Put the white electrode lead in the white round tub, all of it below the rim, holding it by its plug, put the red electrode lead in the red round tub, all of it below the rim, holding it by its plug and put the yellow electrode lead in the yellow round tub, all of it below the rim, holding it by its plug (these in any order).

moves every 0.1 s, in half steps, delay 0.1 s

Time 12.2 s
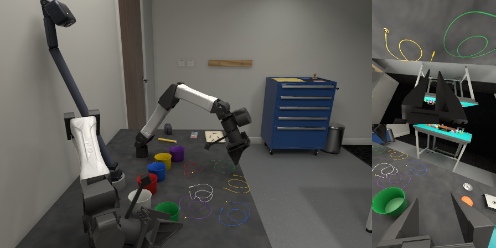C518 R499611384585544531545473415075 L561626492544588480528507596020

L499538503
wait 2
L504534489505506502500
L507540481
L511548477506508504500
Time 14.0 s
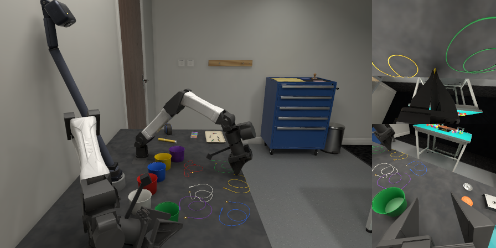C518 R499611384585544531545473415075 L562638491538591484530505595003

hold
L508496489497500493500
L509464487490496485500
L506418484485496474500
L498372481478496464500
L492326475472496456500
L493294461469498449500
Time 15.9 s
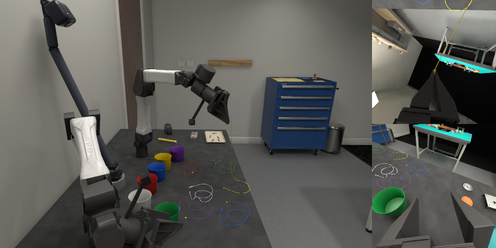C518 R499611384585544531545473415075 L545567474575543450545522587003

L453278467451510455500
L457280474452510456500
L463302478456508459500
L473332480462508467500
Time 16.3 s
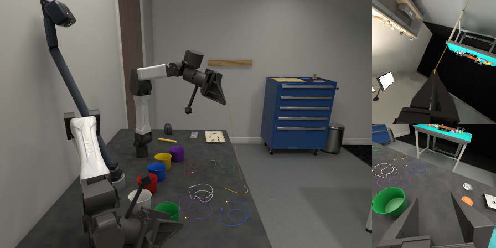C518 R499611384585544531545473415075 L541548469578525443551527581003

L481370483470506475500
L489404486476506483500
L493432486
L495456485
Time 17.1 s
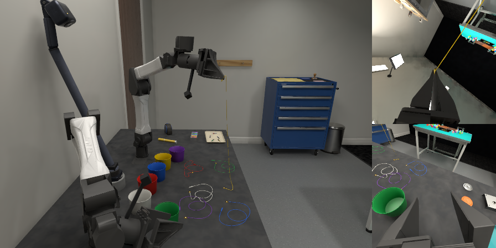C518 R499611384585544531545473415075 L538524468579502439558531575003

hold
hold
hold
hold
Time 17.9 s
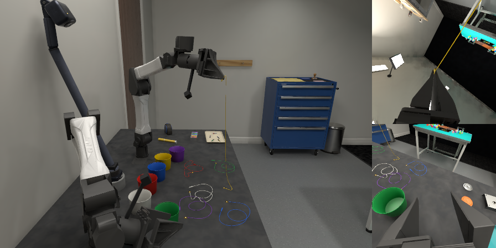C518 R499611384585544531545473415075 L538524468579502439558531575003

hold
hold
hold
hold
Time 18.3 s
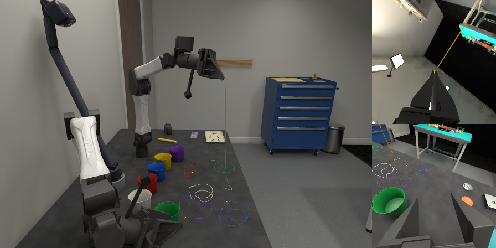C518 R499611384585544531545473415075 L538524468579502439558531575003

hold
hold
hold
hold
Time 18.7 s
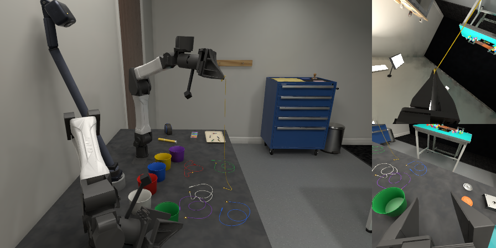C518 R499611384585544531545473415075 L538524468579502439558531575003

hold
L506468484490504494500
L512454483488504488500
L519428484481502483500
L523406484475502476500
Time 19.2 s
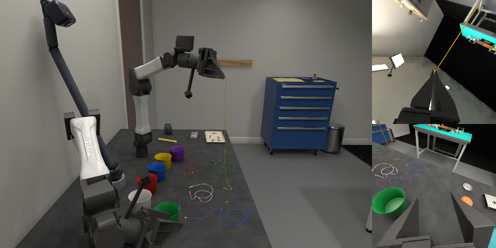C518 R499611384585544531545473415075 L538523468579501439558531575003

L522400485472502474500
L515400486471502472500
L500398496470504475500
L482392504470504475500
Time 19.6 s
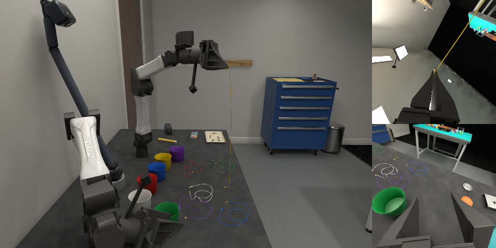C518 R499611384585544531545473415075 L541513466579488440561532573003

L456380519471506476500
L432368533472508478500
L414366543473508482500
L399364553473508482500
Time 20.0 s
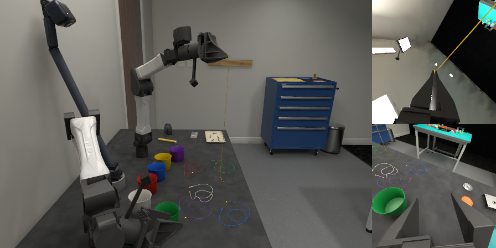C518 R499611384585544531545473415075 L539503467577478441563534570003

L392384557476510487500
L392418557481510493500
L392460557487510502500
L390496557494510510500
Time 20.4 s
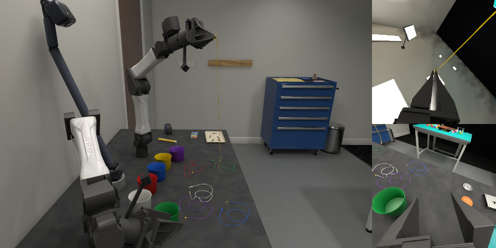C518 R499611384585544531545473415075 L529489474574466442567535565003

L384524563498510514500
L379536567500510518500
L376536573500510518500
L373532577499510516500
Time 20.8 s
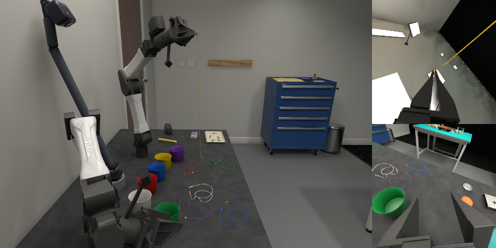C518 R499611384585544531545473415075 L510486486572464441569538561003

L375528578499510516500
L384526573498508514500
L400522564498508514500
L417524553498506514500
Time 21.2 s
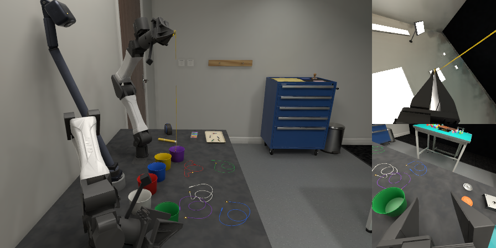C518 R499611384585544531545473415075 L490484499569461439572541556003

L433526546501504515500
L437520548499504512500
L443514552500500509500
L447508556500496504500
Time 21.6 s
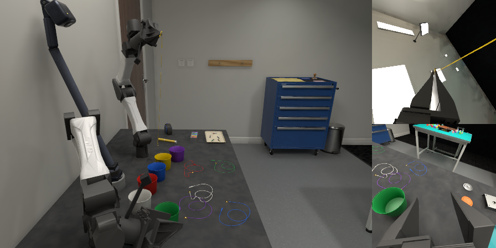C518 R499611384585544531545473415075 L478485504566462435574545550003

L448502554
L451500546496500502500
L455500522
L468506507498512505500
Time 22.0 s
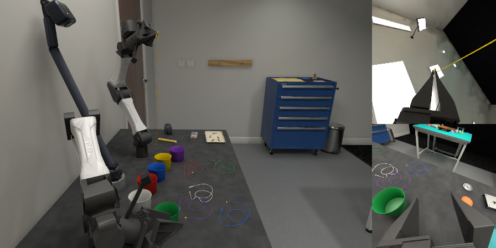C518 R499611384585544531545473415075 L474485512570461440571544555003

hold
hold
hold
hold
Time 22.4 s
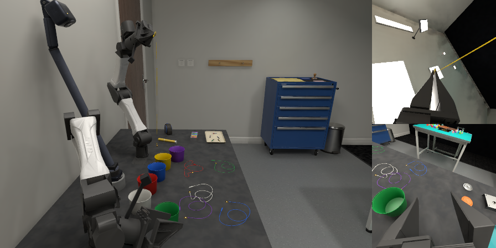C518 R499611384585544531545473415075 L472485513569461438572544553003

hold
hold
hold
hold
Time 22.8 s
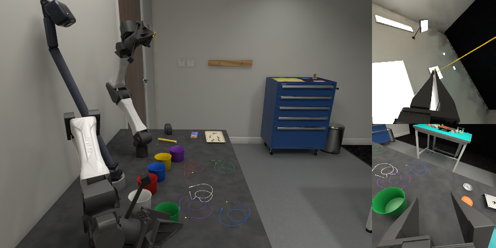C518 R499611384585544531545473415075 L472485513569462438572546552003

hold
hold
hold
hold
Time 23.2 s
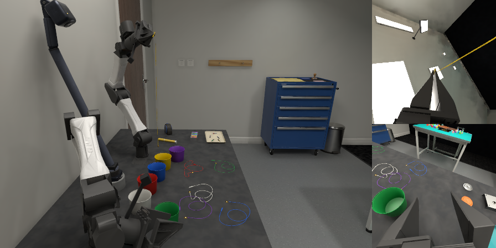C518 R499611384585544531545473415075 L472485513569462438572546552003

hold
L485522501504504505500
L485540501509504509500
L486558498512504512500
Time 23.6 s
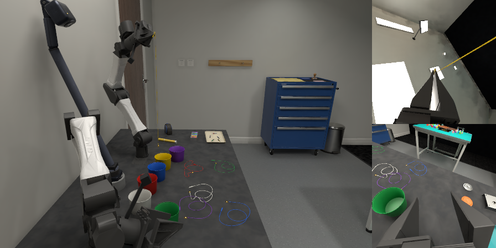C518 R499611384585544531545473415075 L472485513569462438572546552003

L488574494515506517500
L497584488517508521500
L502586486517508525500
L504588485518508524500
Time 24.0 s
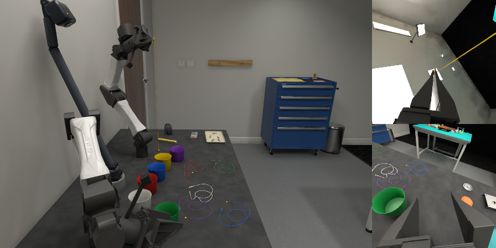C518 R499611384585544531545473415075 L470492513570468436570547554003

L506586488518504524500
L505586491518502524500
L505588493518502524500
L504588494518502524500
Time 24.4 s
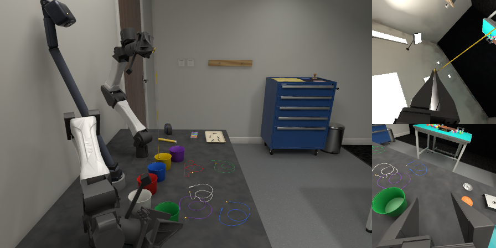C518 R499611384585544531545473415075 L471502511571479432567550555003

L502590495518502524500
L504590503518498524500
L503590507518496524500
L500590509518494524500
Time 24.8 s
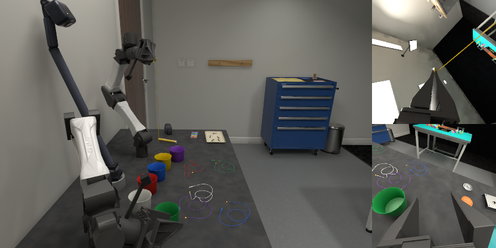C518 R499611384585544531545473415075 L472512510571490430563553557003

L501592511518492524500
L501592511518492524500
L491594504519500526500
L487594500519504526500
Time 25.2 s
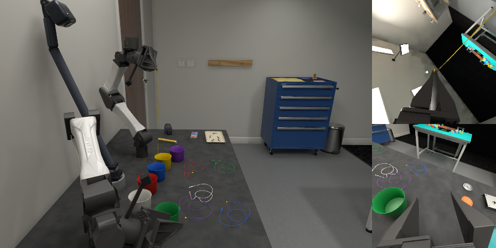C518 R499611384585544531545473415075 L473522511575501434556554563003

L488596503518502527500
L490596507518498524500
L494596510517498525500
L494596510518496523500
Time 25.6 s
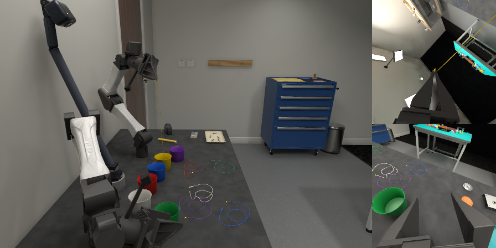C518 R499611384585544531545473415075 L472533511574513434550555567003

L493596508518500524500
L498598505523498529500
L501598502527498533500
L504598503527496533500
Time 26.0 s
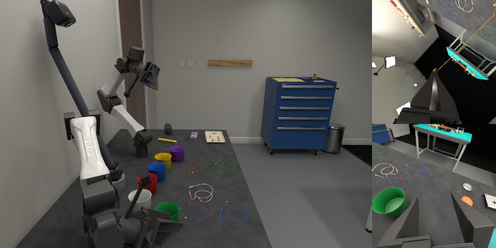C518 R499611384585544531545473415075 L472544512572524435545554571003

L505602502524492535500
L509610505524486535500
L511614508521482534500
L511612513522482532500
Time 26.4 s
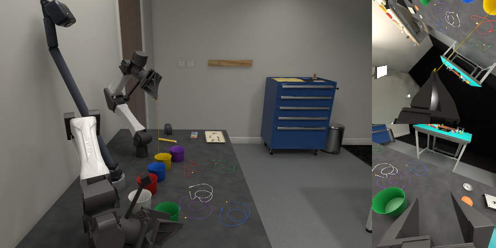C518 R499611384585544531545473415075 L471553511567536436542553574003

L510608517521480530500
L504606518520484528500
L502606517519486526500
L502610514522488527500
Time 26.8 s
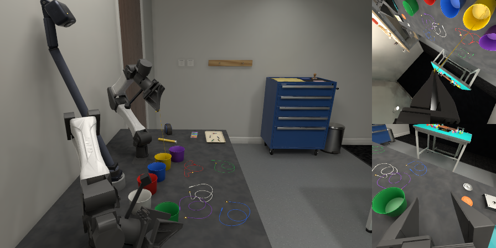C518 R499611384585544531545473415075 L473567510564551443531551580003

L509614509525490528500
L513614500524492531500
L519614493522490532500
L522614485522492532500
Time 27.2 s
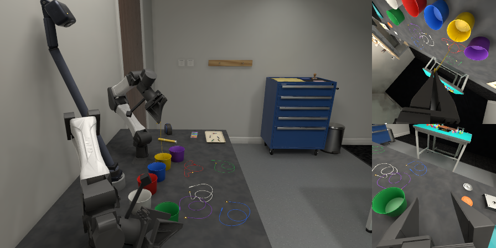C518 R499611384585544531545473415075 L474584512559566453520544587003

L521612479518494529500
L522610481516494528500
L517610485515492526500
L513604489514492524500
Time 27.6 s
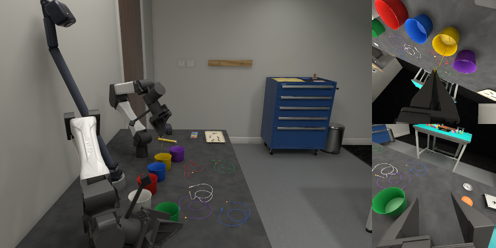C518 R499611384585544531545473415075 L475601511548580464512534593003

L506594490511492523500
L505574491509492518500
L505556491505492515500
L506536490
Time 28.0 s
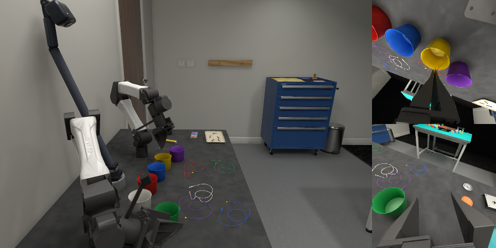C518 R499611384585544531545473415075 L475615511538589474506526596003

L507522492
L507512492496496502500
L505508493
hold
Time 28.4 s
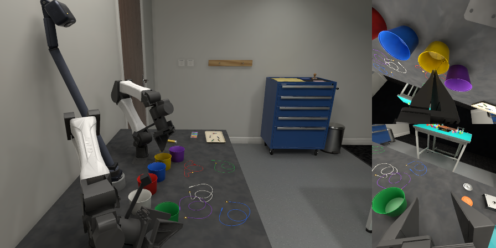C518 R499611384585544531545473415075 L476618511536590475504525597003

hold
hold
hold
hold
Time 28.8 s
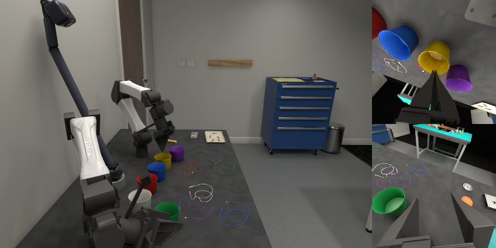C518 R499611384585544531545473415075 L476618511536590475504525597003

hold
hold
hold
hold
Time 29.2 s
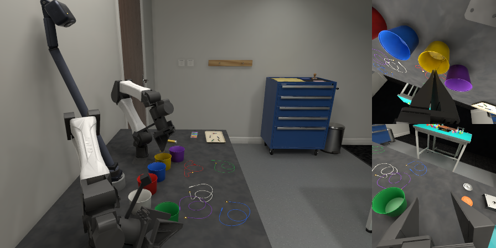C518 R499611384585544531545473415075 L476618511536590475504525597003

hold
hold
hold
hold
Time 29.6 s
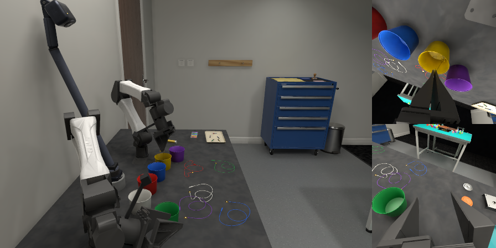C518 R499611384585544531545473415075 L476618511536590475504525597003

hold
hold
hold
hold
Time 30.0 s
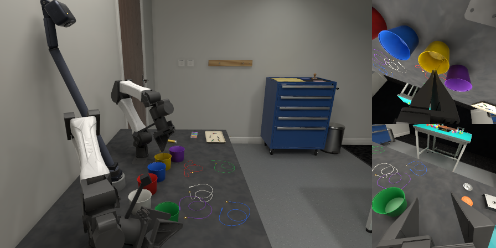C518 R499611384585544531545473415075 L476618511536590475504525597003

L503520483500502504500
L504536471504508509500
L500556467509512514500
L496572469512512516500
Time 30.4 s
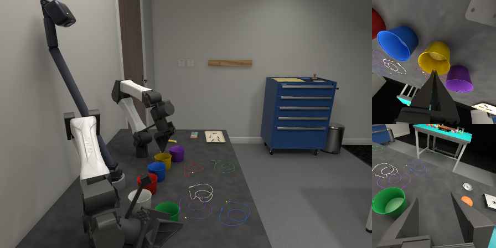C518 R499611384585544531545473415075 L476620510534591477505523597003

L490574478513510518500
L489564487512506516510
L496542491
hold
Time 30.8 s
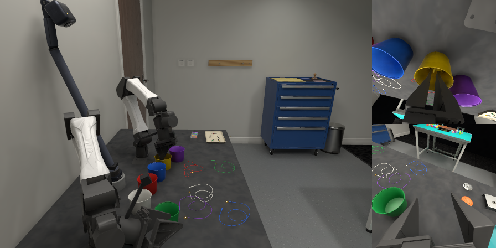C518 R499611384585544531545473415075 L474629508524596484508514599013

L498514492
hold
hold
hold
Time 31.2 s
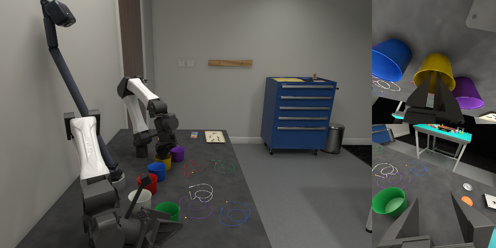C518 R499611384585544531545473415075 L475630508523596484508514599013

hold
hold
L493484499496498500513
L493456503491496495500
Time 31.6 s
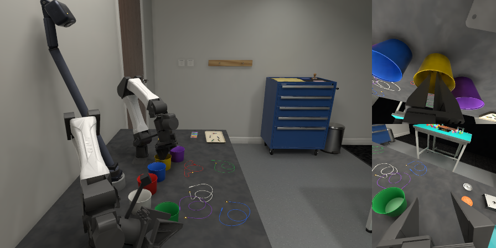C518 R499611384585544531545473415075 L475630508523596484508514599013

L502418499485488487500
L516384492481480478500
L536370469478468477500
L552380451479458479500
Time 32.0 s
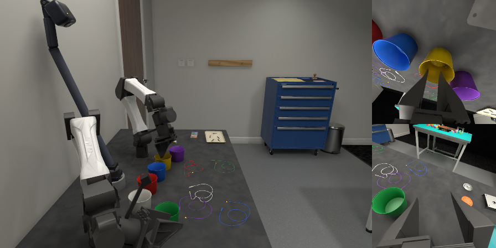C518 R499611384585544531545473415075 L476621507531593478506521598026

L567412428485452487500
L583444409488448494500
L597474393491448500500
L608492383491448500500
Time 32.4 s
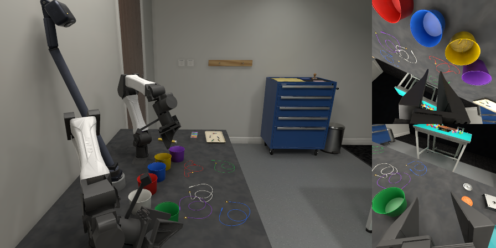C518 R499611384585544531545473415075 L484608498540588476493529595026

L612510377489450496500
L612524373490452494500
L604544379493456495500
L596560390496458497500
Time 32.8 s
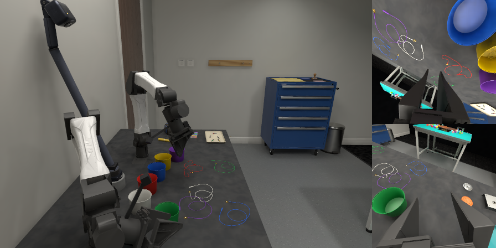C518 R499611384585544531545473415075 L497611483541590485473527592026

L581570405501464497500
L565572424504472498500
L548564443504480498500
L535550457504486498500
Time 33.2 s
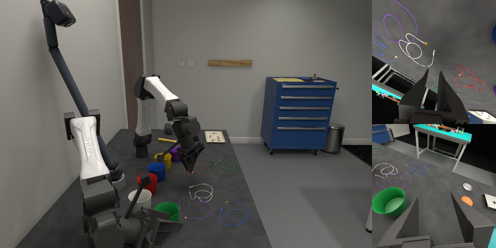C518 R499611384585544531545473415075 L507622470539592495458523588026

L525534468501490497500
L520518473500494496500
hold
hold
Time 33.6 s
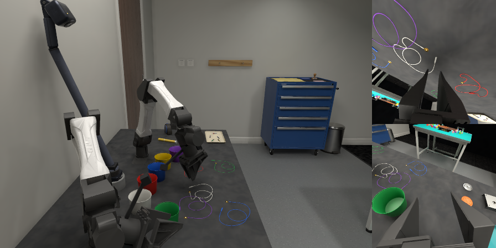C518 R499611384585544531545473415075 L510630468537593500453518586026

hold
hold
hold
hold
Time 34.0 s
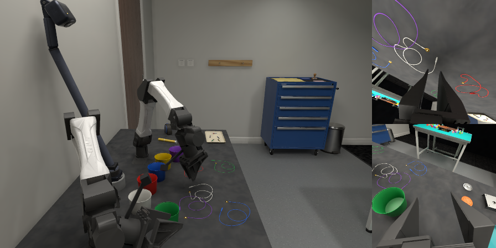C518 R499611384585544531545473415075 L510630467537593500453519586026

hold
hold
hold
hold
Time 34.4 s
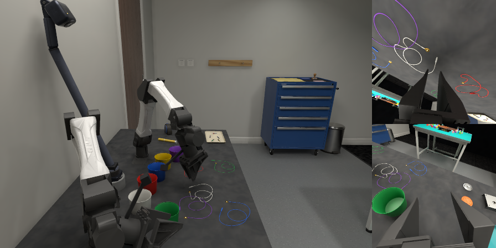C518 R499611384585544531545473415075 L510630467537593500453519586026

hold
hold
hold
hold
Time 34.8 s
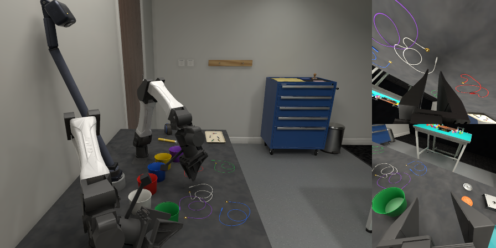C518 R499611384585544531545473415075 L510630467537593500453519586026

hold
hold
hold
hold
